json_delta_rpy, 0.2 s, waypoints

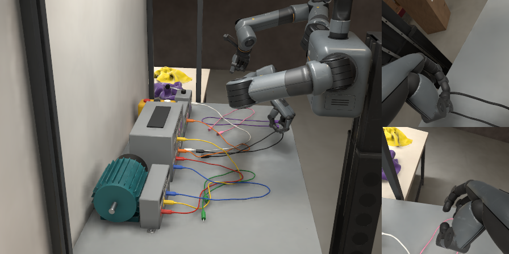R 409 -473 202, 36 5 -93, -29 -94 -17, 10, tips 17 28 107, 26 65 109, 6 44 75, -13 40 66. L 218 -49 104, 15 -5 -99, 85 -50 15, 0, tips 18 -37 108, 24 -49 109, 6 -45 63, -14 -43 56. Base. Camera 388 1640 847, 9 -91 -40, -99 -11 1

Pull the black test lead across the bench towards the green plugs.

{"right": {"position": {"x": -0.1, "y": 0.0, "z": -0.2}, "thumb": {"thumb_x": 0.4, "thumb_y": -0.3, "thumb_z": 0.0}, "index": {"index_x": -0.3, "index_y": 0.0, "index_z": 0.0}, "middle": {"middle_x": 0.0, "middle_y": 0.1, "middle_z": -0.7}, "ring": {"ring_x": -0.1, "ring_y": -0.1, "ring_z": -0.3}}, "left": {"position": {"x": 16.6, "y": 1.1, "z": 57.1}, "rotation": {"roll": -3.5, "pitch": -2.0, "yaw": 0.1}, "thumb": {"thumb_x": 2.0, "thumb_y": -17.0, "thumb_z": -10.0}, "index": {"index_x": -1.0, "index_y": 15.0, "index_z": -12.0}, "middle": {"middle_x": 0.0, "middle_y": 0.0, "middle_z": 1.0}, "ring": {"ring_x": 0.1, "ring_y": 0.3, "ring_z": -0.6}}}
